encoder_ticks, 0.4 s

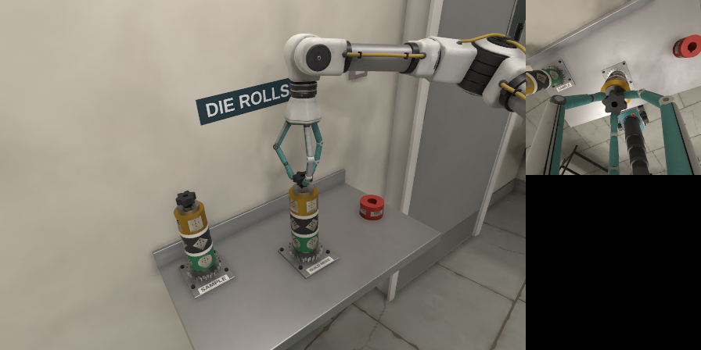R joints 112 34 -90 98 109 -94 -151, 599 -90 1063, -1 8 -100, -80 -60 -4, 40, tips 0 -23 198, 24 14 199, -24 16 199. Torso joints 307. Base. Camera 67 322 1444, 76 -43 -48, -54 -84 -10
3327,2429,1021,3164,3284,981,328,40,0,-23,198,24,14,199,-24,16,199,307,0,0,2048

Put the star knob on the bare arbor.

3381,2436,950,3206,3275,1039,945,25,0,-1,192,-12,-5,184,12,-5,184,307,0,0,2048
